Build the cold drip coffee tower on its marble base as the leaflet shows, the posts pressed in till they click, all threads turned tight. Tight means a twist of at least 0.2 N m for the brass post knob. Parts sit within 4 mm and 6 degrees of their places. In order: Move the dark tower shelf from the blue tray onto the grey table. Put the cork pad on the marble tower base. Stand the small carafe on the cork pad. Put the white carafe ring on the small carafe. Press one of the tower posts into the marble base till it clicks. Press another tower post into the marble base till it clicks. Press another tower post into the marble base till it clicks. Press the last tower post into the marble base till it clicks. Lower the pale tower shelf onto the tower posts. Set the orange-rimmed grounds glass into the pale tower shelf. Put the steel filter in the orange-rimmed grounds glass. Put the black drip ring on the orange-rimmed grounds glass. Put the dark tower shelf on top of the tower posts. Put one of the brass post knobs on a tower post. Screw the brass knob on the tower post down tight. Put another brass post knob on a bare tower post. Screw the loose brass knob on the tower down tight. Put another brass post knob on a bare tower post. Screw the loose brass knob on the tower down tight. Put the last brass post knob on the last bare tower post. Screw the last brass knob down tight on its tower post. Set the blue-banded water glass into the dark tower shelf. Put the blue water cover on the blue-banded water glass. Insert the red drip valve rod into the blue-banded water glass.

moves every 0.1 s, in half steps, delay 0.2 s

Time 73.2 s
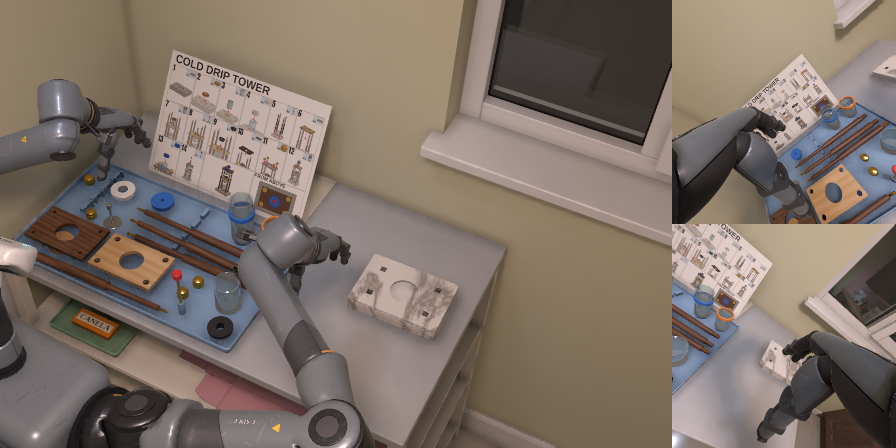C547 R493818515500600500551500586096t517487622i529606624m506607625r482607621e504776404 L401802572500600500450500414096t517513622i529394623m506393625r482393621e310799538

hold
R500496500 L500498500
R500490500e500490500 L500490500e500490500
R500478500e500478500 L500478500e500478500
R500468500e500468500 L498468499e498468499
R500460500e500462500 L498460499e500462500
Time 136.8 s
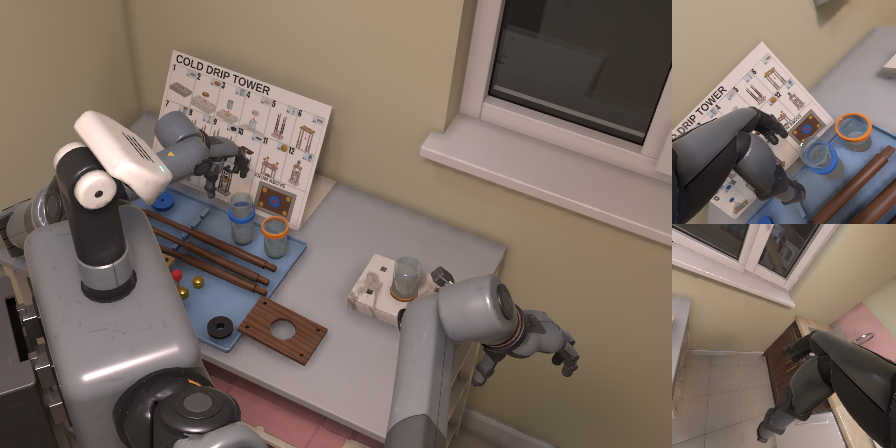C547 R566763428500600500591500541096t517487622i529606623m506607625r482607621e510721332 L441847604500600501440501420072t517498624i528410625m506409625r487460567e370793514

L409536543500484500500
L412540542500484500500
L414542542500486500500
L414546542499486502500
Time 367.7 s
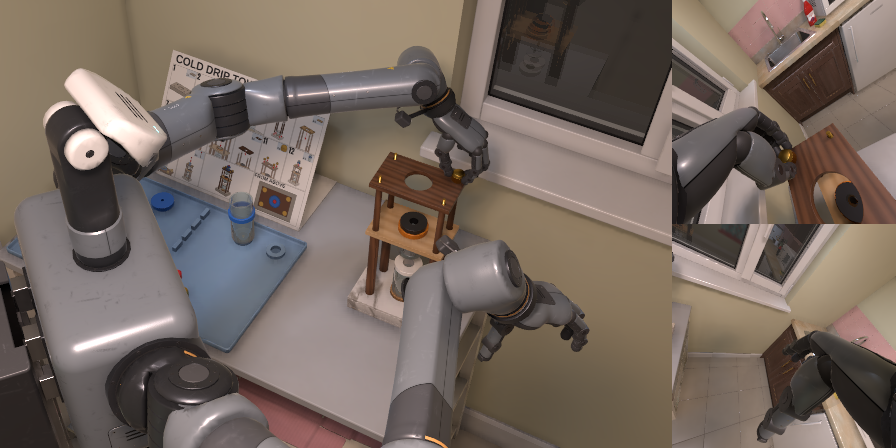C547 R566748428500600500591500541096t517487622i529606623m506607625r482607621e510707331 L561793558500600503414499551016t517470623i525436625m506437625r487459557e462743538

hold
L498496499
Lt500492498i500504499m500503498
L501496498499494502500t500498500i500501500m500501500
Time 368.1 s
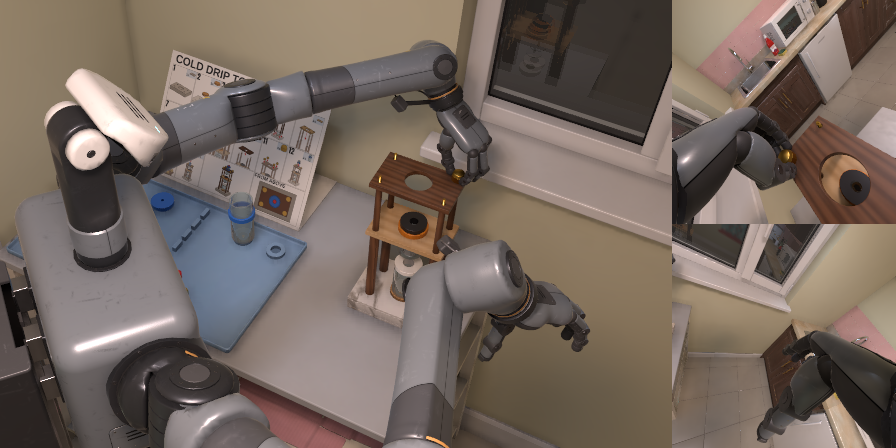C547 R566748428500600500591500541096t517487622i529606623m506607625r482607621e510707332 L561793558501600502424500565016t517470623i525436624m506437624r486457556e466742535

L500496500498482504500t500501500i500499500m500499500
L497496501499456502500t500501500i500499500m500499500
L497498501500432500500t500501500i500498500m500498500
L496500498501420498500t500502500i500498500m500497500
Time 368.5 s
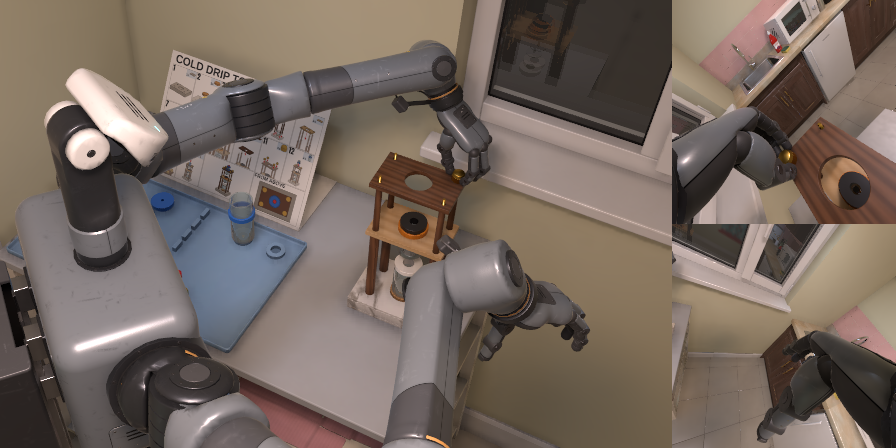C547 R566748428500600500591500541096t517487622i529606623m506607625r482607621e510706331 L561792558499600501414498551020t517472624i525435624m506436625r486457556e461744539

L496500498499414497500i500498500
L499502497498408499500
L502502496500404500500
L503500497500404500500i500500499
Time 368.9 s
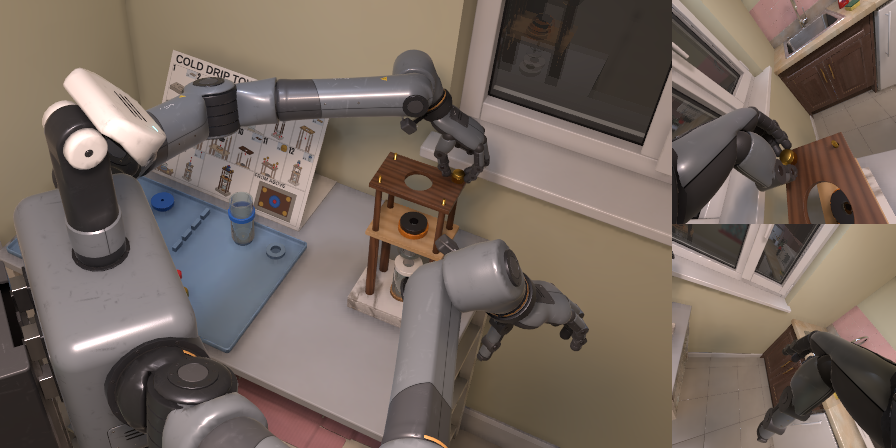C547 R566748428500600500591500541096t517487622i529606623m506607625r482607621e510706331 L561792558499600501401499489025t517474624i525432625m506433625r486457556e448749545

L503500499501402498500
L502500501501402498500m500498500r500501502
L500502500500402500500i500500501r500502505
L500502500501402503500t500501500r500503506
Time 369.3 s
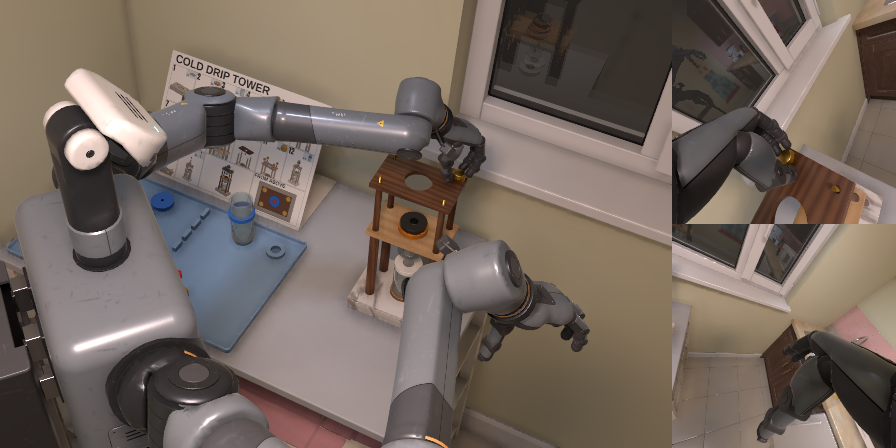C547 R566748428500600500591500541096t517487622i529606623m506607625r482607621e510707332 L561792557500600500426500432025t517474624i525432624m506433625r486457556e453754540

L503500499501402503500r500502507
L503500497501406503500r500501505e584472426
L502502496501414503500r500500504
L499500497501426503500e576450419
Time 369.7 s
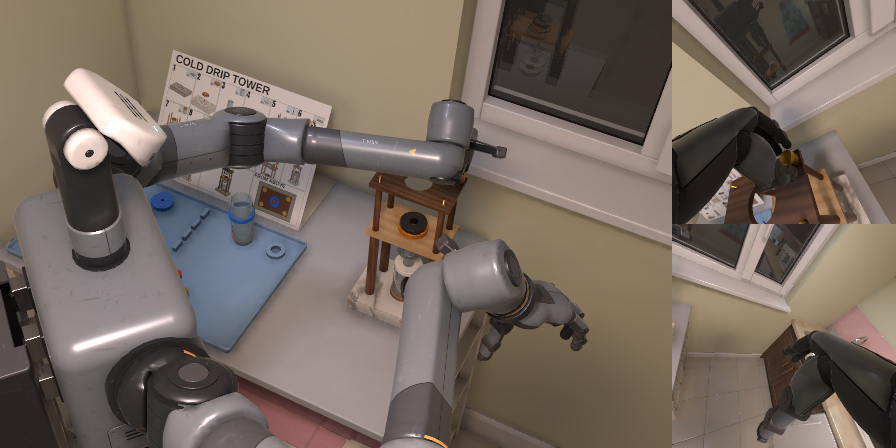C547 R566748428500600500591500541096t517487622i529606623m506607625r482607621e510706332 L561792557501600500490500400026t517475624i525432625m506431625r487460563e470752527

L497500497499454502500i500499500
hold
hold
hold
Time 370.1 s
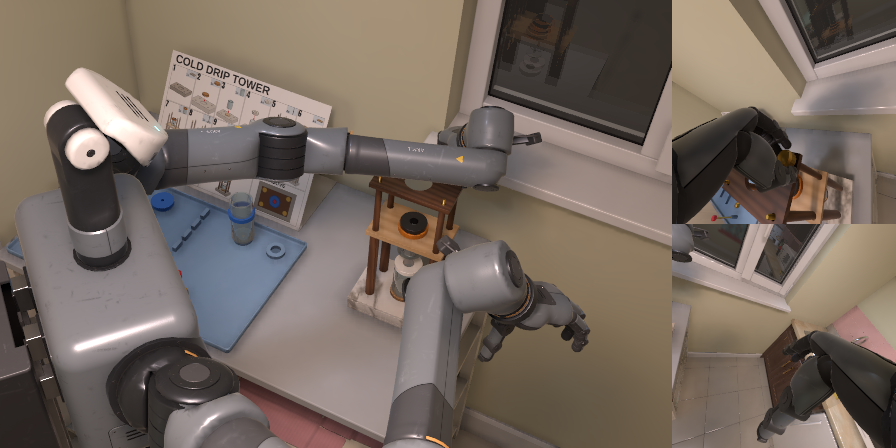C547 R566748428500600500591500541096t517487622i529606623m506607625r482607621e510706331 L562792557500600501534501406027t517475624i525431625m506431625r487460566e480745515

hold
hold
Lt500495500i499506500m500505500
L498502499500502500500
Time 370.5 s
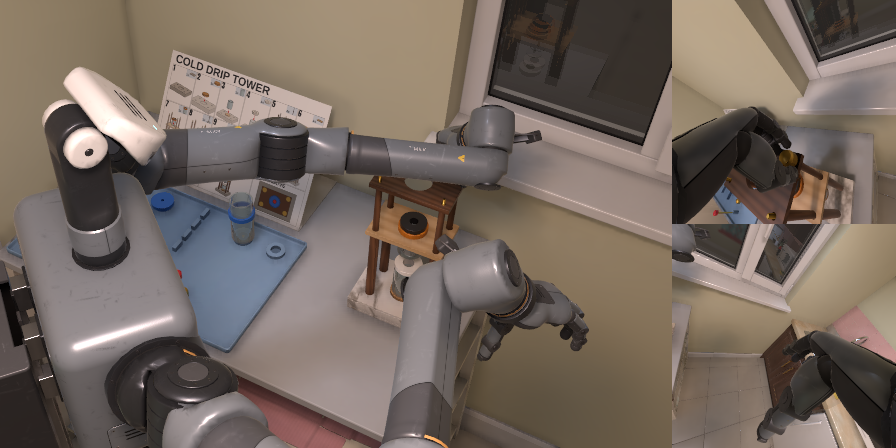C547 R566748428500600500591500541096t517487622i529606623m506607625r482607621e510706331 L561792557500600500534500406027t517475624i526431625m506431625r487460566e480745515

L498502499500506500500t500495500i499506500m500505500
L497500501500508500500t500498500i500501500m500505500
L497500501500514500500t500501500m500505500
L500500500500526500500t500499499i500503499m500501499
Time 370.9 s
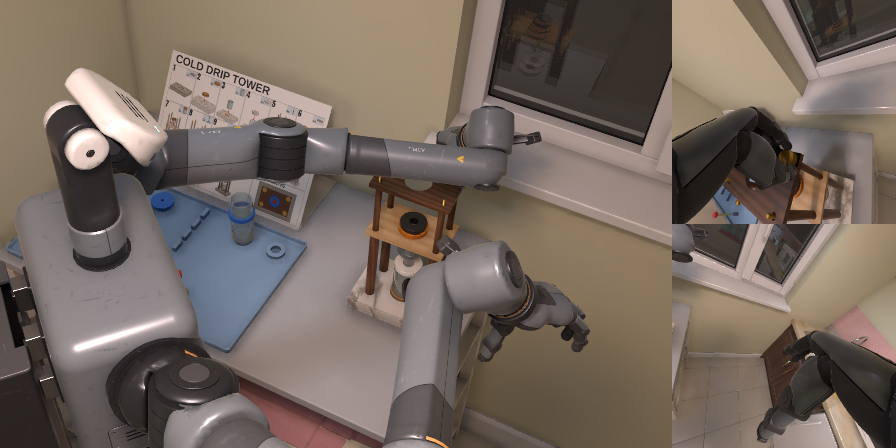C547 R566748428500600500591500541096t517487622i529606623m506607625r482607621e510706331 L561792557500600501531501405019t517471624i525435625m506436625r487460566e479746517

L500500500500550500500t501493499i500506499m500501499
L500500500500578500500t501489497i499507498m500502498r500500497
L497498501498594499500
L497498501498600499500t501489497m500504498r500500497
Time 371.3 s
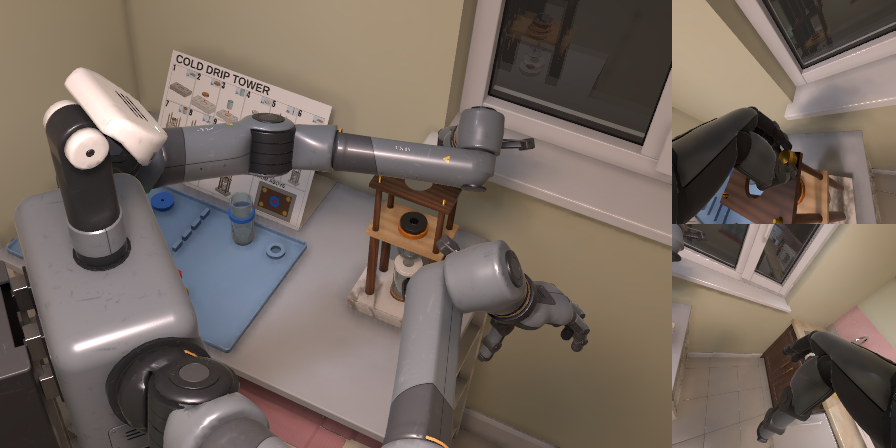C547 R566748428500600501591500541096t517487622i529606623m506607625r482607621e510706331 L561793557499600501502501400017t517471624i525436625m506438624r487460566e468751529

L497498501500602500500t501488497i499508498r500500497
L498498499500602500500r500500497
L498498499497602501500
L500498500497602501500t500489497r500500497
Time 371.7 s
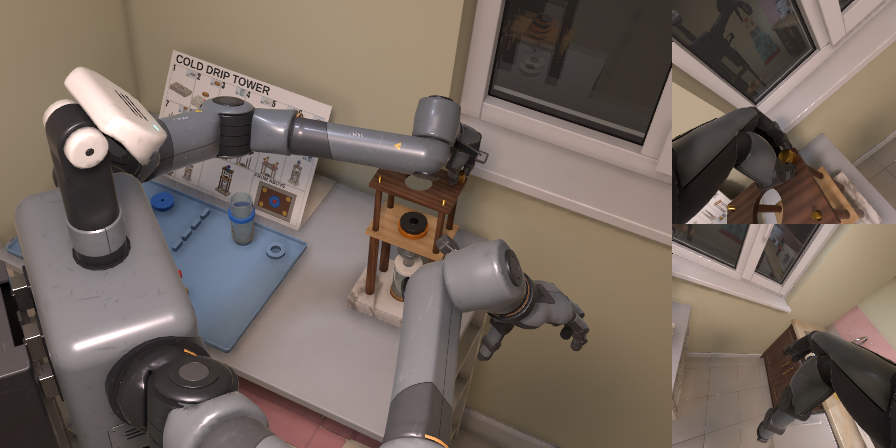C547 R566748428500600500591500541096t517487622i529606623m506607625r482607621e510706331 L561793557499600502433501426016t517470623i525436625m506438624r487460562e452753541

L499498502498602499500
L499498502498602499500
L499498502500600500500m500505498r500499498
L500498500500602500500
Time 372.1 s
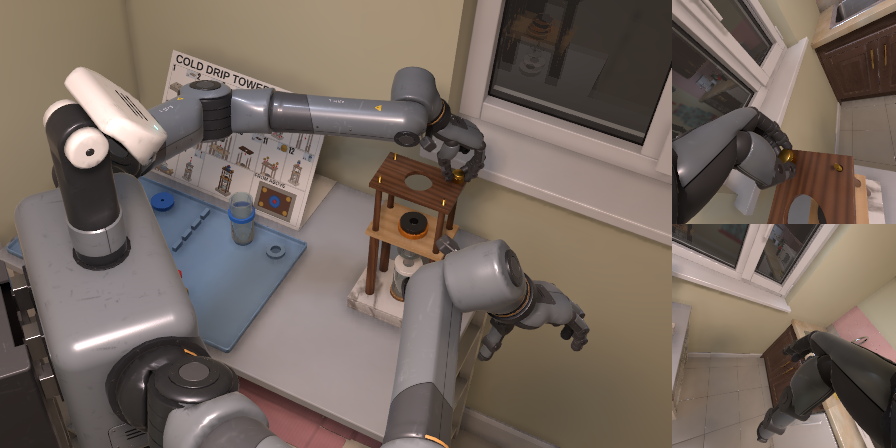C547 R566748428500600500591500541096t517487622i529606623m506607625r482607621e510706331 L561793557499600502400499494016t517469623i525436625m506437624r487460559e449748545

L502498501497598501500
L501498498496564500500r500499499
L500498496498524499500
hold
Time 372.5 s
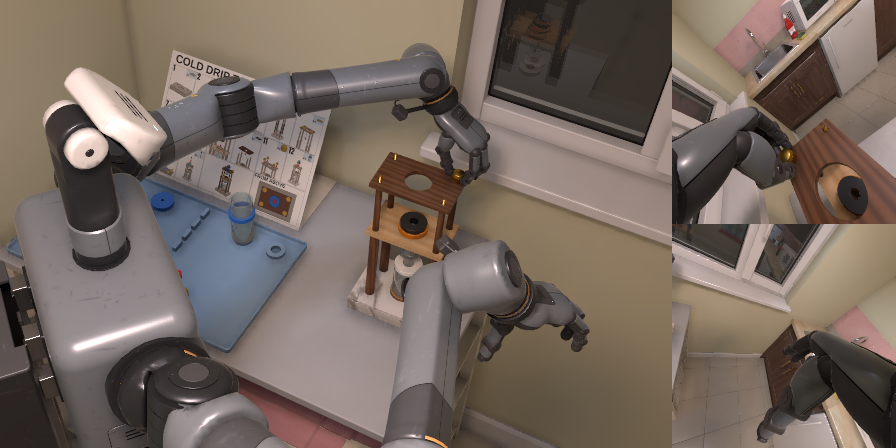C547 R566748428500600500591500541096t517487622i529606623m506607625r482607621e510706331 L561793558501600502421499561016t517469623i525436625m506438624r487459557e465741536

hold
L498496499499494502500t501491498i500506498m500503499r500499500
L498494499498484504500t501497499i500502499m500501499
L497496501498460504500t500501500i500499500m500500499r500501500
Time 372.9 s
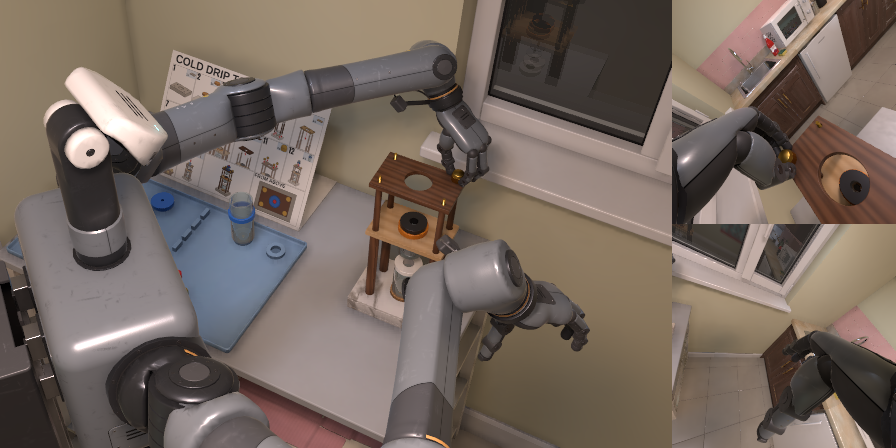C547 R566748428500600500591500541096t517487622i529606623m506607625r482607621e510706331 L561793558501600501423500563016t516470623i525436625m506438624r486458557e465741536

L497496501499436502500i500499500m500499500r500501500
L496496500501424498500t500501500i500498500m500498500
L496498498501416498500t501502500i500498500m500498500e443536522
L498500499500408500500t501504500i500497500m500496500
